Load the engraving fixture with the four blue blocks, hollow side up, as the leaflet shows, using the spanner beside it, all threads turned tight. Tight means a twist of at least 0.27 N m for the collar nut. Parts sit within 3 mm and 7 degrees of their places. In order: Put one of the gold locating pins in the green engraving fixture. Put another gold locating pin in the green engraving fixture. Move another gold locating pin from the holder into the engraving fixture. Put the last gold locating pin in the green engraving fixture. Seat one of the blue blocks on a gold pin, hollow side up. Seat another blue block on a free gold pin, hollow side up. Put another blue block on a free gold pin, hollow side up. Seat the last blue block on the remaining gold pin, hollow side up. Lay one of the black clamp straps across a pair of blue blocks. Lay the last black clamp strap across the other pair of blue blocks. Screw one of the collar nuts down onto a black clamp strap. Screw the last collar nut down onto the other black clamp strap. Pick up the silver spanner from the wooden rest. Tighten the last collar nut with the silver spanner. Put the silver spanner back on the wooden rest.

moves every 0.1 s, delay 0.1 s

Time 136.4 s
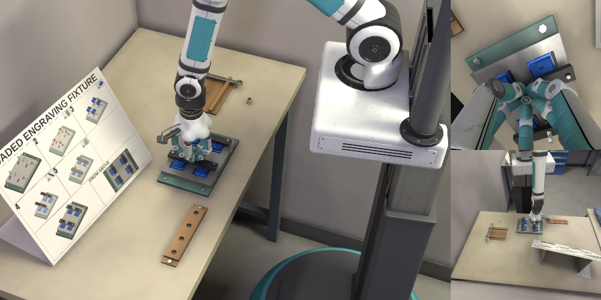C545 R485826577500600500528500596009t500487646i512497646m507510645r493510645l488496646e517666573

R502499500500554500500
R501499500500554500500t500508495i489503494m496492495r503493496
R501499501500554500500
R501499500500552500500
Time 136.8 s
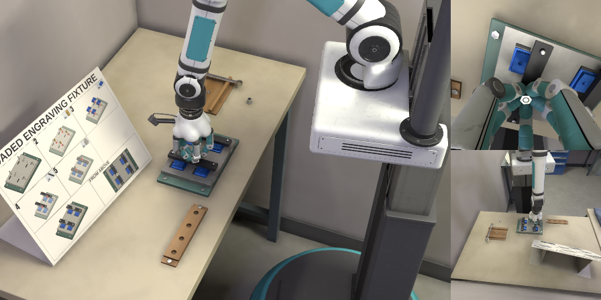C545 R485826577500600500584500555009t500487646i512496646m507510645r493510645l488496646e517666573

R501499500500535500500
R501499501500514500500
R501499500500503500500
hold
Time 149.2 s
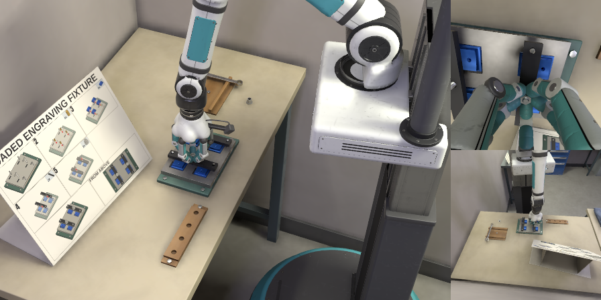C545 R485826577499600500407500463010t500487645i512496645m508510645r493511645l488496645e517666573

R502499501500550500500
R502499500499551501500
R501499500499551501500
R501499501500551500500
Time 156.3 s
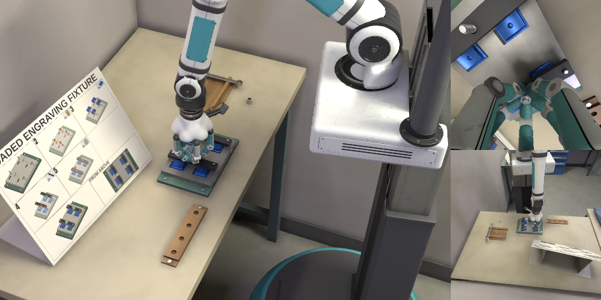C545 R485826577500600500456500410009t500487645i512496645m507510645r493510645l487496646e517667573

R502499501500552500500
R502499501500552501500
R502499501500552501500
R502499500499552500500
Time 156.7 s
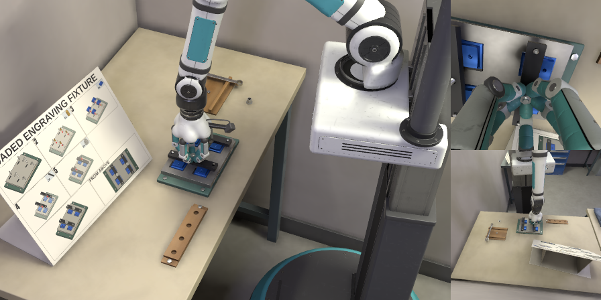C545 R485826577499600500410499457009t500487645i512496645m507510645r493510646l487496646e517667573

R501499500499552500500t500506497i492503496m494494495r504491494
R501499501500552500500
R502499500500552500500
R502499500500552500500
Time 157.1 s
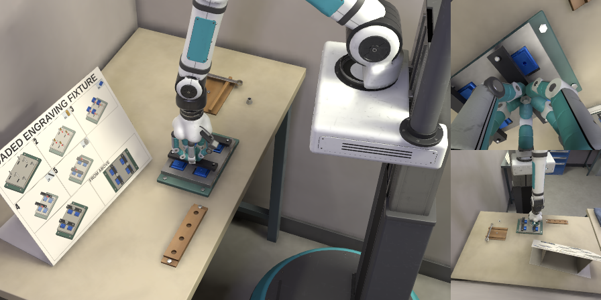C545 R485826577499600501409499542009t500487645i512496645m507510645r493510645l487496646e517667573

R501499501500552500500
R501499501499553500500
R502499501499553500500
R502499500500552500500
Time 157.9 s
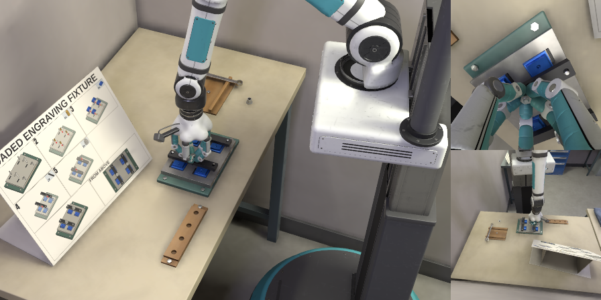C545 R485827577500600500541500591009t500487645i512496645m507510645r493510645l487497646e517667573

R501499500500553500500i492503495r503490494l511501494
R501499500500554500500
R501499500500555500500
R501499501500545500500
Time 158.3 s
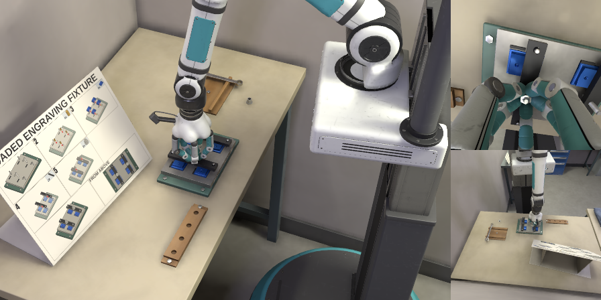C545 R485827577500600500594500535009t500487645i512495645m508509645r493510645l488497646e517667573

R501499501500523500500i493506495m491496495
Rt500503498i497506497m492499497r501492496l507499496
Rt500504498i497507497r502493496
R501499500500500500500i495507497m491497496r504492496l508500496
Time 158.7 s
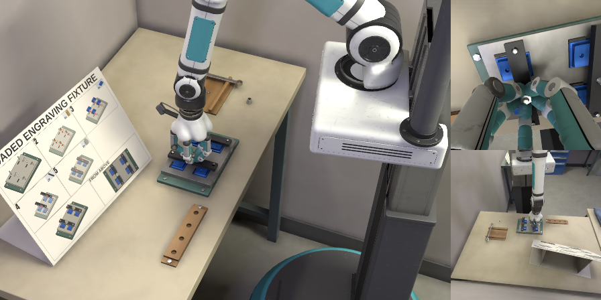C545 R485827577500600500600500505010t500487645i511494645m509509645r492509645l488496645e516667573

Rt500506497i494507496m490496495r505492495l509502495
Ri493507495m489495494r506491494
Rt500503498i496504497m494497497r503495497l505502497
Rt500499500i500500499m499500500r500499500l500501500
R502498501500491500500i501500500m501500500r500501500l499500500
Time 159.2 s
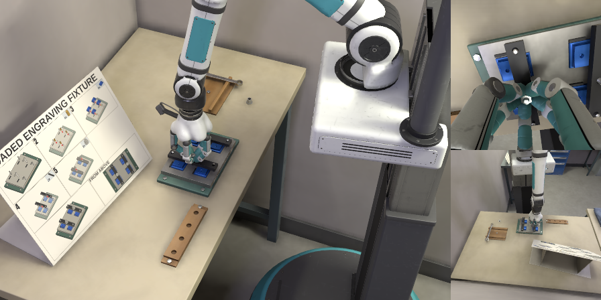C545 R485827577501600500600499505009t500488645i512495645m509510645r491509645l489495645e516667573

R502498501500471500500t500499500i501500500m500501500r499501500l499500500
R501499501500456501500t500499500i501500500m500501500l499500500
R501499500500451501500t500499500i501500500m501502500r499501500l499500500
R501499501500450500500t500498500i502499500m502502500r499502500l498500500
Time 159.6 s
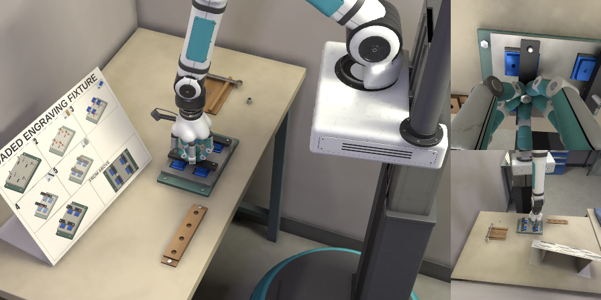C545 R485826577500600500591500541013t500485646i514495645m510511645r490511646l487494646e517667573

R501499501500449500500i502499500
R501499501500449500500m501501500
R501499501500450500500t500498500m500502500r500502500l498500500
R501499501500460500500t500498501i502500501m500502501r500503501l497500501
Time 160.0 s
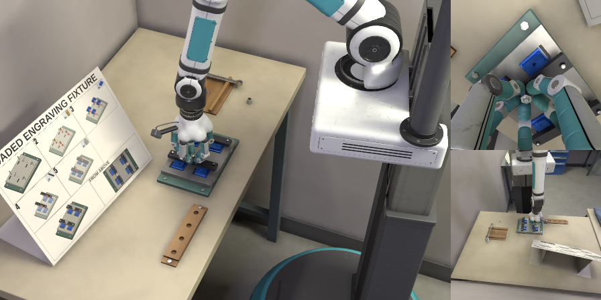C545 R485826577500600500547500588017t500484646i515494645m511512645r489512646l485494646e517667573

R501499500500479500500t500498501m500502501
Ri502500501m500502501r499502501
Rt500499500
Rl499500500
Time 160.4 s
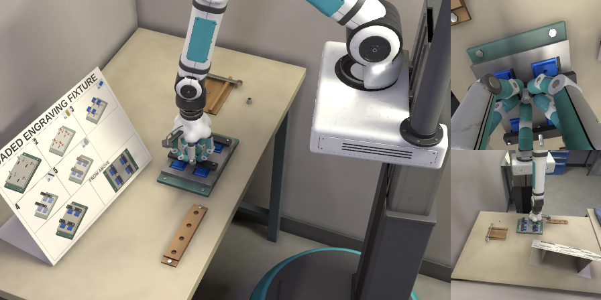C545 R485826577500600501502499600021t500481646i517494646m511514646r489515646l483494646e517667573

R501500501t500503500i498501500m498498500r502498500l503501500
Rt500505500i496502500m497496500r503496500l505502500
R501500501
Rt500501499i499501499m499499499r501499499l501500499
R501500501500508500500t500504498i494502497m496495497r504495497l506502497
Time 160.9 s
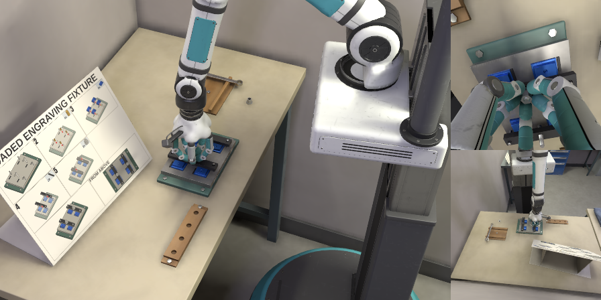C545 R485826577500600501502499600016t500484647i516495646m509513647r490513647l485495647e517667573

R501500501500527500500t500507496i491503494m494492494r506492494l510503494
R501500501500541501500t500508496i489504494m493490494r507490494l512504494
R501499501500546501500m493492494
R501499501500547500500t500506497i492505495l510502494
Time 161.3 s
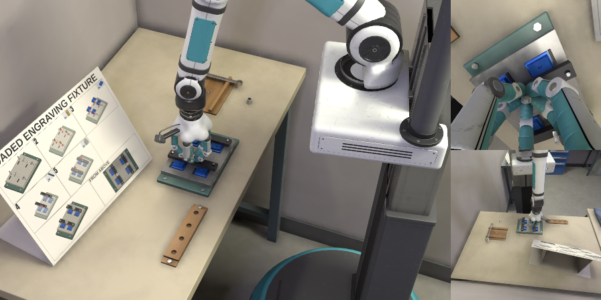C545 R485827577500600501528499596010t500487645i512495645m509510645r493511645l488497645e516667573

R501499501500547500500t500503499i496505498m492497497r501493497l506499497
R501499501500538500500t500504498i496507497m491497496r501492496
R501499501500520500500t500503498i497507497m490498496l506498497
Rt500504498i496508497m489497495l507498497
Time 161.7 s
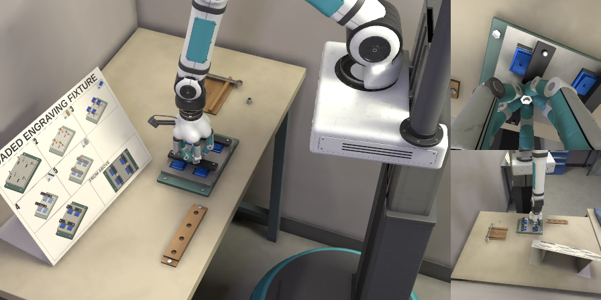C545 R485827577500600500585499553010t500487645i511493645m511509646r494511645l488498645e516667573

R502500501500501501500t500505497i495509496m488496495r502491495l509498496
Rt500506497i493509495m490494494r503491495l510499495
Ri492510494m493492494
R501499501t500504498i495505497m497495497r502496497l505499497
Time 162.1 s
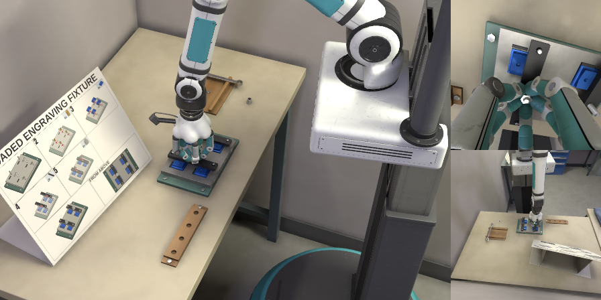C545 R485827577500600501588500548009t500487645i512494645m506511645r493510645l489497645e517667573

Rt500501500i499500500m501499500r501500500l501500500
R501498501500490500500t500499500i501500500m501500500r500501500l499500500
R501498501500469500500t500499500i501500500m501501500r499501500
R501499501500453500500t500499500i501500500l499500500
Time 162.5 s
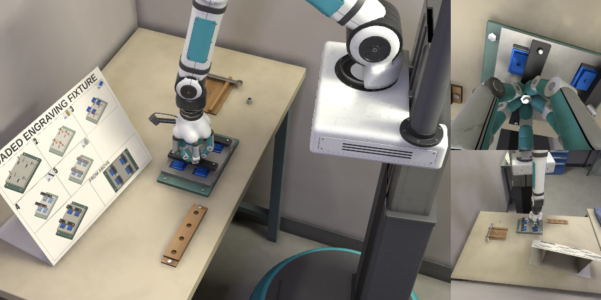C545 R485826577500600501587500549010t500487646i512493646m507512646r493510645l488497645e517667573

R501499501500447500500t500499500i501500500m501501500r499501500l499500500
R501499501500456500500t500497500i502500500m502501500r499502500l497499500
R501499501500477500500l498499499
hold
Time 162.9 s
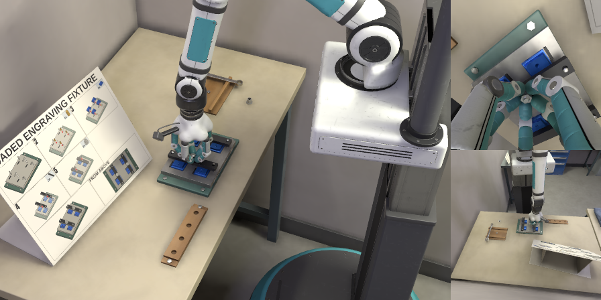C545 R485826577500600501532500595015t500485646i514493646m508513646r491512645l486496646e517667573

Rt500498500i502500500m502501500r499502500l498499500
Ri502500500m502501500r499502501l497499501
R501500500t500502501i499502501m500498501r500500502l500500502
Rt500503501i498502501m498497501r501498501l502500501
R501500501t500504501i497502501r502497501l503501501
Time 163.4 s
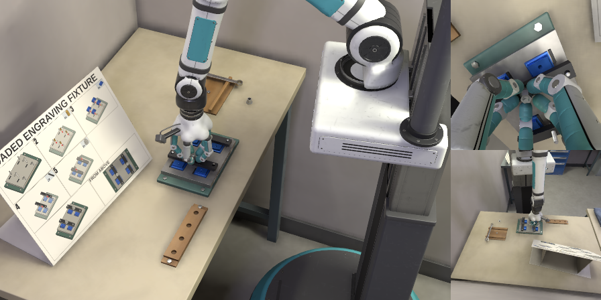C545 R485826577500600501526499596020t500482646i516493646m510514646r490514646l483495646e517667573

Rt500501499i498501499m499498499r502498499l502500499
Rt500504498i494502497m497495497r504494497l506502497
Rt500506496i492503495m495493495r506492494l508502495
Rt500507497i491503495m495493495r506491494l508503496
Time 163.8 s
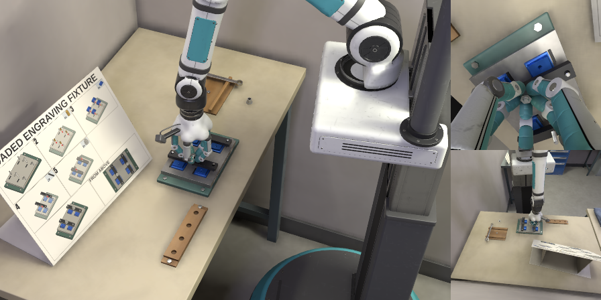C545 R485826577500600501526499596013t500485646i513495646m508511646r491513647l486496646e517667573

Rt500505498i494502497m496495497r505492495l506502497
R501499500500510500500i494502497
R501499500500529500500
R501499500500545500500r503491495
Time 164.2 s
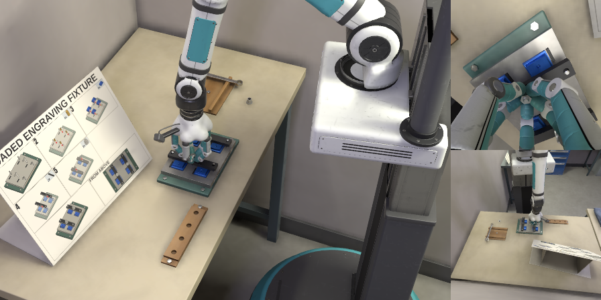C545 R485827577500600501537499593012t500486646i512495646m508510646r493514647l487497645e517667573

R501500500499551500500t500505497i493504496m494495496r502488494l507501496
R501500500499542500500t500506496i493506495m492495495r500484493l509500495
R502499500500522500500t500508495i492505494m492494494r501485493l510501494
R502499500i493506495r498484494l509501496
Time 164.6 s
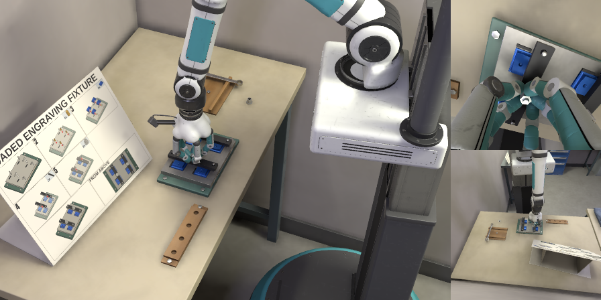C545 R485827577500600500584500554015t500484647i510493645m510508645r500518646l488498645e516667573

Rr496484495
Rm490495495l507500497
Rt500506497i496504498m494497497r499491497l504500498
Rt500501500i499500500m499500500r500499500l500500499
R502498501500492500500t500499500i501500500m500501500r500501500l499500500
R502498501500473500500m500501500r499501500
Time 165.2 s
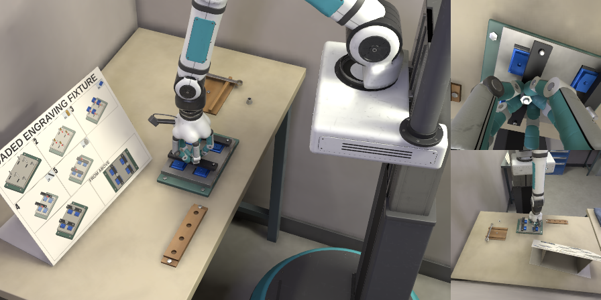C545 R485827577500600500585500553016t500484647i511493645m512508645r501518646l487498645e516667573

R501499500500457500500t500498500m500501500r499502500l499500500
R501499500500452500500t500498500i501500500m501501500
R501499501500461500500t500498500i502499499m501502499r498502500l498499499
R501499501500479500500t500498500
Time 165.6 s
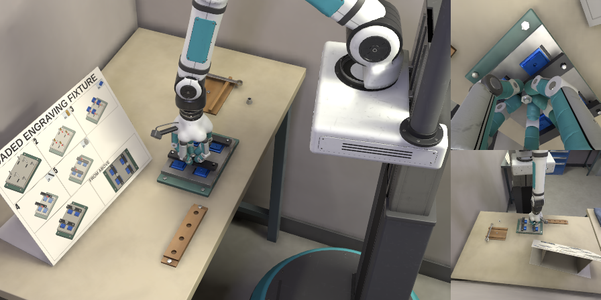C545 R486826577500600501540499592019t500481647i513493646m512509646r499519646l486498645e517667573

Rm501501500r499501500
Rm501501501r499501500
Ri502501501m500503501r495498500l498499501
Rt500504499i502503502m496503501r493491500l499498502
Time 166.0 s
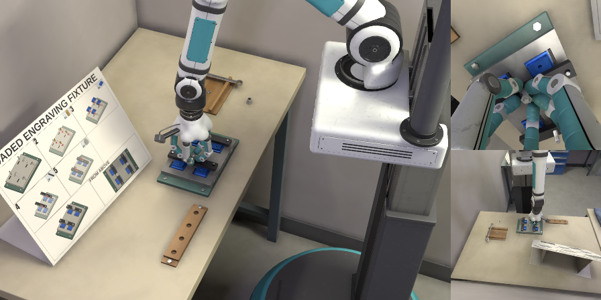C545 R485826577500600501529499596023t500480647i514492644m513511645r498521646l484497644e517667573

R501500501t500506499i500503502m495500501r495491501l501498502
Rt500506500i498502501
Ri497502500l503500500
R501500501500510500500t500501499i498501499m499499499r501497498l502501499
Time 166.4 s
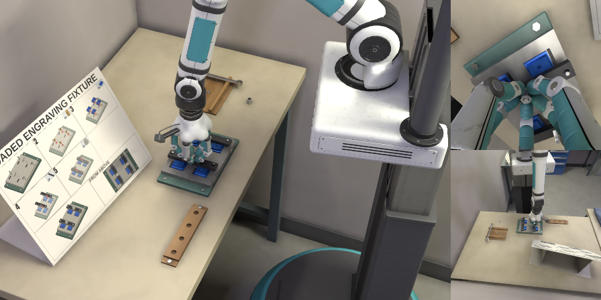C545 R485826577500600501529499596014t500485647i515495646m509512647r492513647l485495646e517667573

R501500500500530501500t500504497i495502496m496495496r504493495l506502496
R501500500499545501500t500505496i492503495m495493495r505490493l508503495
R501500500499550500500t500506496i492503495m494493495r505488493l508502495
R501499500500542500500m493494495r502486493
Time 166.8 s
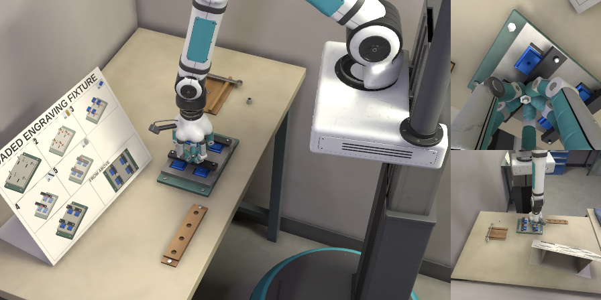C545 R485827577500600500570500572013t500486645i512494645m509509645r496516646l487496645e517667573

R501499500500522500500l508501496
Ri493506495r498484494
R501499500500501500500r497483494l508499496
hold
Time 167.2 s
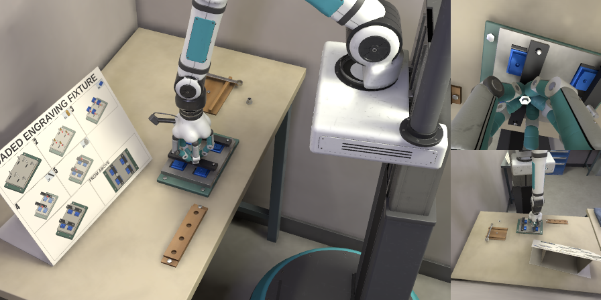C545 R485827577500600500587500549013t500486645i511494644m509508645r499517646l487498644e516667573

hold
Ri494506496r495483494l509498496
Rt500503499i497504498m495498498r499491497l505499498
R501498499t500501500i499500500m499500500r500499500l501500500
R501498499500490500500t500499500i501500500m500501500r500501500l499500500
R502498500500469500500m500501500r499501500
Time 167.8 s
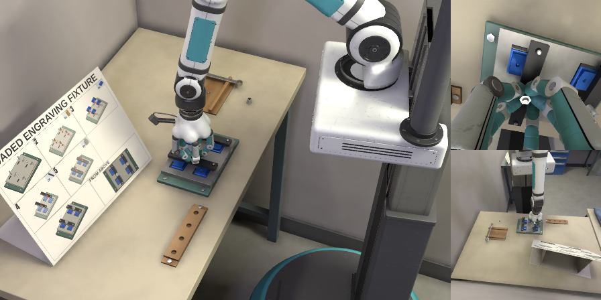C545 R485826577500600501586499550014t500486646i512494645m510509645r500518646l486498645e516667573

R502499500499453500500t500499499i501500499m500501499l499500499
R501499501499448500500t500498500r499501500l498500500
R501499501500456500500i501499500
R501499501500475500500t500499500i501499500l499500500
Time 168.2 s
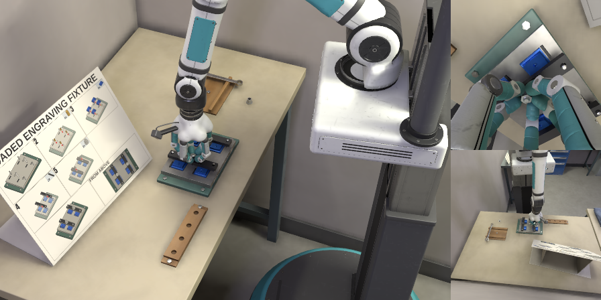C545 R485826577500600500545500589017t500485645i514494645m511510645r499519646l486498644e517667573

R501499500i500499500
hold
hold
R501500501t500500502i502502502m500504502r494492501l499497503
Rt500502502i500503502r494491501l501498503
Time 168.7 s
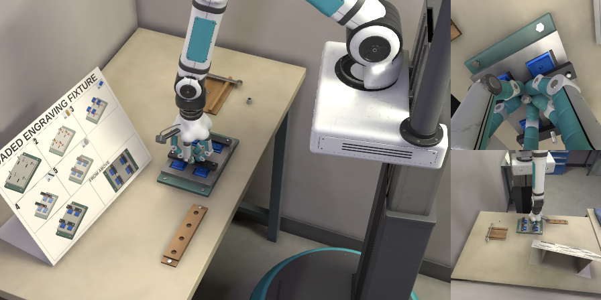C545 R485826577500600500524500597018t500484645i514493645m511510645r498519646l485497644e517667573

Ri499503502l502499502
R501500501500504501500t500501500i500501500m499500500r499496499l501499500
R501500501500521501500t500504498i495502497m495495497r504493496l505501497
R501500500500540500500t500507496i491503495m493491495r507489493l509502495
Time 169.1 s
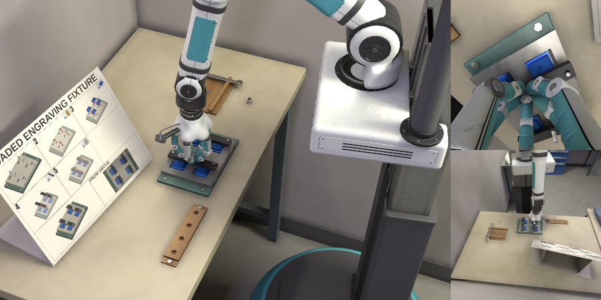C545 R485826577500600500530500595015t500485647i514495646m510514646r492513648l486496646e517667573

R501500500500549500500t500508495i490504494m492490494r507487492l511503494
R501500500500548500500r505485492
R501500500500531500500m493494495r502483492
Ri493507495m492495495r498481492l509500495
